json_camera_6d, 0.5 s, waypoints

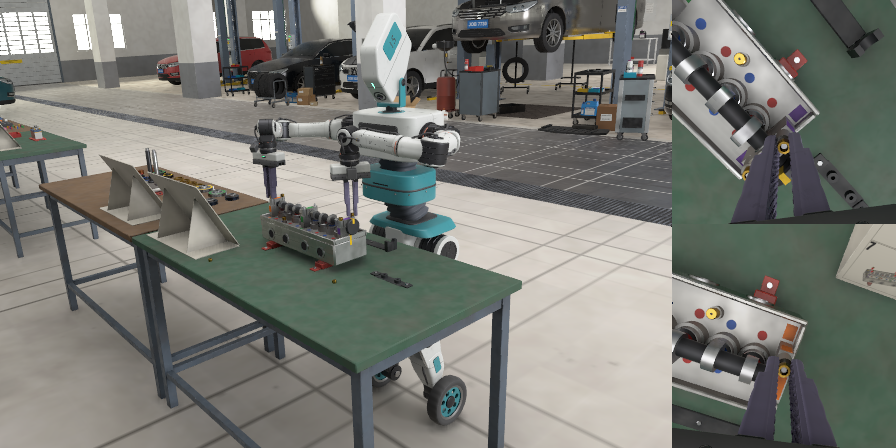R -248 -112 2282, 4 96 29, -78 -15 61, 12. L 54 -41 2010, 5 95 31, 99 -9 10, 12. Base. Camera 763, -5 -95 -30
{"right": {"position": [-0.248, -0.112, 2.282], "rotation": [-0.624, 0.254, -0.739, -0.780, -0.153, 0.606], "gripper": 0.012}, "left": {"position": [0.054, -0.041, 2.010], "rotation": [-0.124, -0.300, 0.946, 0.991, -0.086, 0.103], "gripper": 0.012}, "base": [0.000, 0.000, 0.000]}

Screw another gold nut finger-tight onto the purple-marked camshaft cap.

{"right": {"position": [-0.248, -0.111, 2.283], "rotation": [-0.965, -0.043, 0.258, 0.258, -0.305, 0.917], "gripper": 0.000}, "left": {"position": [0.053, -0.040, 2.009], "rotation": [0.857, -0.195, 0.477, 0.513, 0.243, -0.823], "gripper": 0.000}, "base": [0.000, 0.000, 0.000]}
